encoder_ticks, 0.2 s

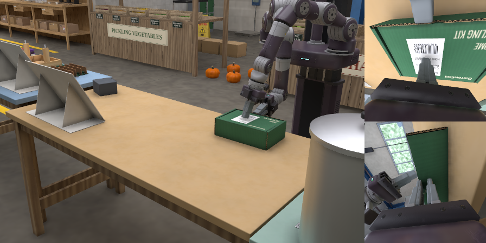R joints -47 60 65 57 38 -79 -89, 465 46 68, 97 14 -20, -20 -3 -98, 14. L joints -13 62 4 86 19 12 -11, 563 58 95, 26 -13 -96, 12 99 -10, 0. Torso joints 782. Base. Camera 1787 1015 662, -62 -69 -36, -74 67 0
1513,2730,2786,2692,2484,1144,1033,14,1901,2752,2096,3027,2269,2187,1918,0,782,0,0,2048

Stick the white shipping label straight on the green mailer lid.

1516,2728,2785,2693,2480,1147,1032,14,1890,2697,2159,3073,2403,2153,1796,0,782,0,0,2048
